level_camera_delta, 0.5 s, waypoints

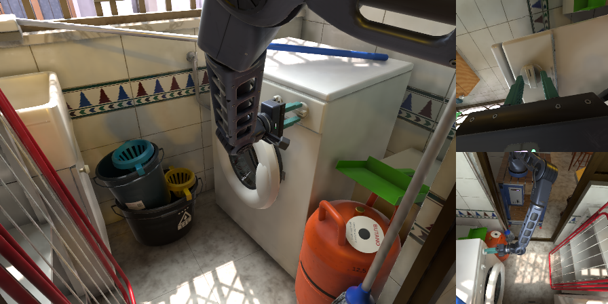R 193 358 768, 80 0 59, 0 100 -1, 35. Camera 1123, -1 54 84, 100 2 0

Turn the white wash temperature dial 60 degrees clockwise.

R458502512451500464500
